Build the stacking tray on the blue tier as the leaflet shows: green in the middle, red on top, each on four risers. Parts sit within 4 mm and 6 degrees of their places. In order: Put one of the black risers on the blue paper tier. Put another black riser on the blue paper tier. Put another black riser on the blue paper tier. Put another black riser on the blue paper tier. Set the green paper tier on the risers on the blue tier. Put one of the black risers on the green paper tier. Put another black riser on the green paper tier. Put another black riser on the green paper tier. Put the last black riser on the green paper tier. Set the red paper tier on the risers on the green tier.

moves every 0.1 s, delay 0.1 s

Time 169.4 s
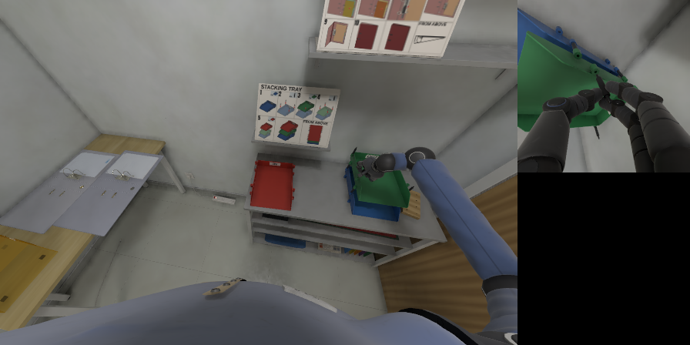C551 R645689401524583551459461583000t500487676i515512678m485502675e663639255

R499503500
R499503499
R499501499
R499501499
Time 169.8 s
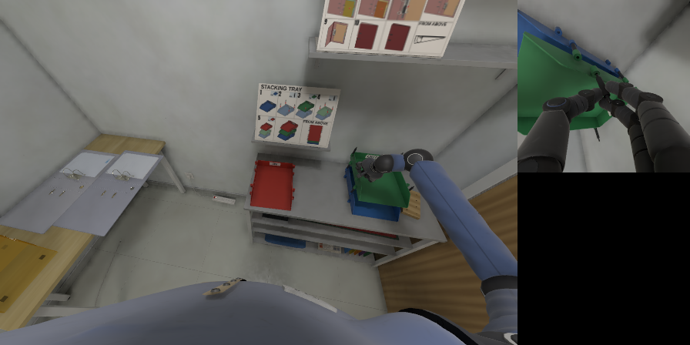C551 R646691401524583551459461583000t500487676i515512678m485502675e663640254

R499502499
R498502499
R498502499
hold
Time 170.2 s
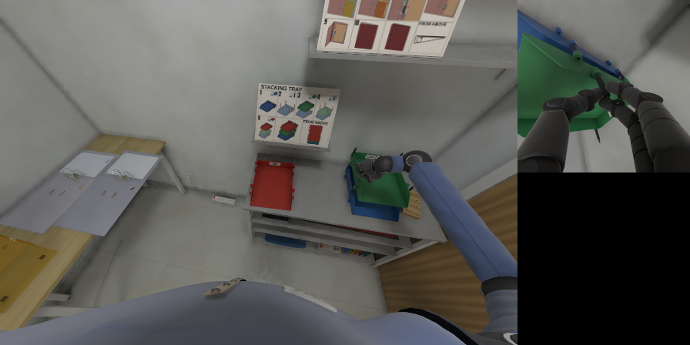C551 R646693401524583551459461583000t500487676i515512678m485502675e663640254

hold
hold
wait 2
R499501499
R499503499
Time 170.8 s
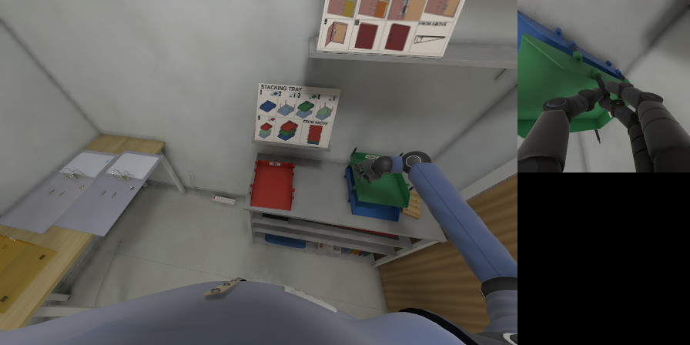C551 R646693401524583551459461583000t500487676i515512678m485502675e663640253

R499503499
R498502499
Rt500507497i500485493
hold
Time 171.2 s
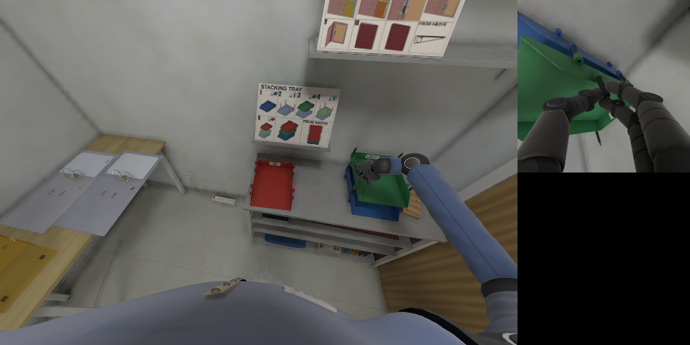C551 R646695401524583551459461583000t500487676i515512678m485502675e663641253

hold
Rt500504498i500492497
Rt500501500i500500501m500501500
Rt500499500i500502500m500502500
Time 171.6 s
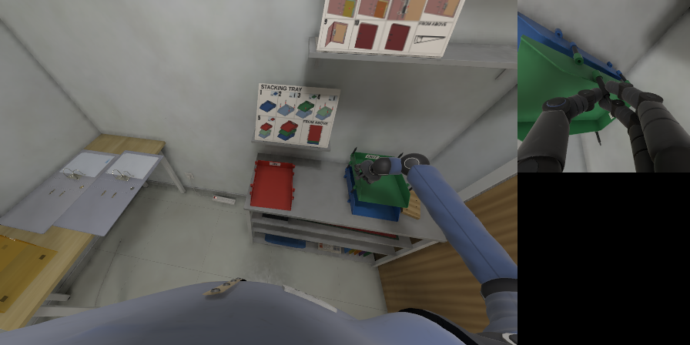C551 R646695401524583551459461583000t500487676i515512678m485502675e663641253

Rt500497500i500503500m500503500
Rt500496500i500503499m500504500
R499498499t500491500i500507499m500513501
Rt500491500i500508499m500516502
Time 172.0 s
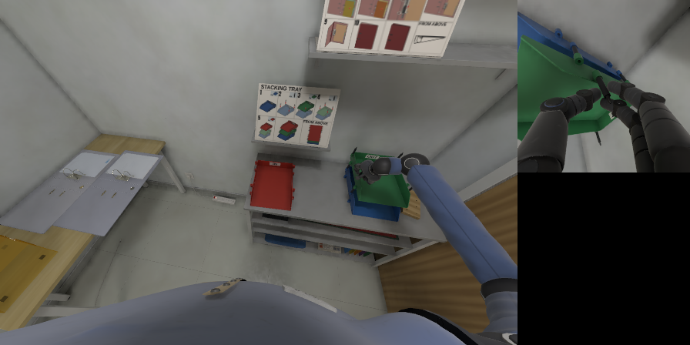C551 R646695401524583551459461583005t500483676i515515678m485505675e663641253

Rt500494500i500506500m500514502
Rm500509502
hold
hold
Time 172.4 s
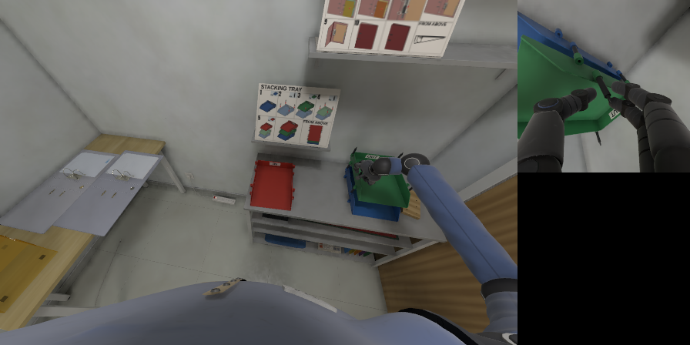C551 R646695401524583551459461583023t500476676i515522678m485521678e663641253

hold
R498489498
R500480497
R509476496
R521478495
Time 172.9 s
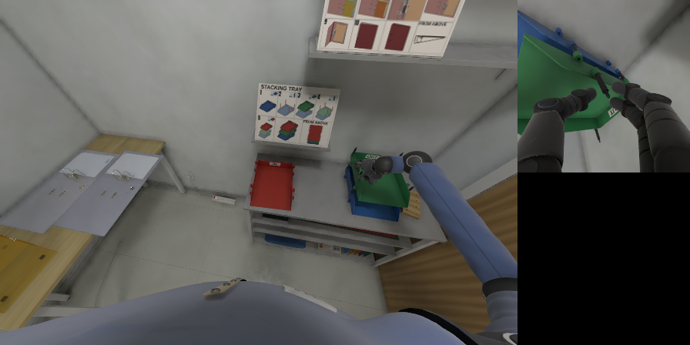C551 R646691400524583551459461582023t500476676i515522678m485522678e663640253

R534489497499501500500
R544501498
R547507499499502499500
R548507498
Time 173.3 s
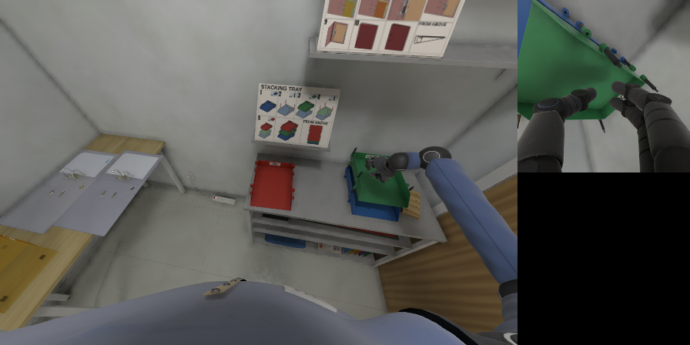C551 R660687399524583550460462583023t500476676i515522678m485522678e668634251

R548507498500502499500
R549507498500502499500
R548508498500502499500
R547508498
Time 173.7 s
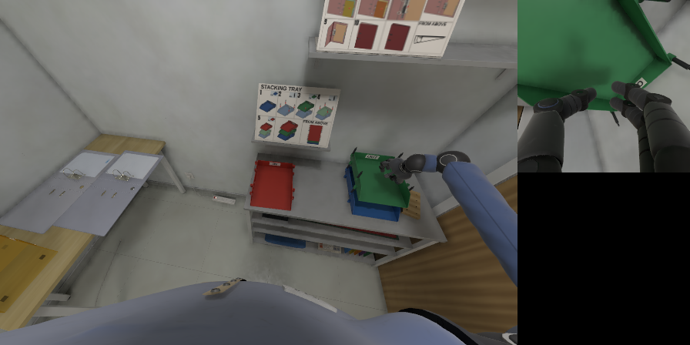C551 R682691399527584548462463585023t500476676i515522678m485522678e672629247

R548507497500501498500
R549507497499502498500
R548508498
R546510499500502499500
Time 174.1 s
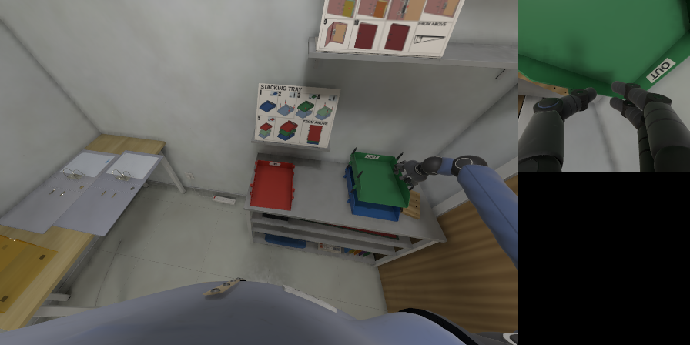C551 R704696398529584547463465586023t500476676i515522678m485522678e674626247

R545514498
R543520498500502498500
R540526498
R534529499500501499500
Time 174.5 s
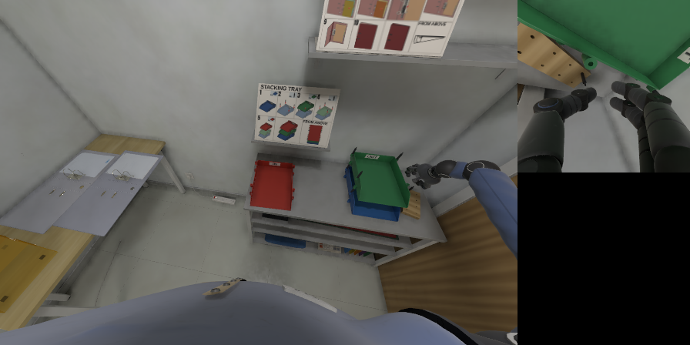C551 R724703398530584545465466587023t500476676i515522678m485522678e674624250

R529530498500501499500
R522526499500501498500
R514520498
R507511499500501499500
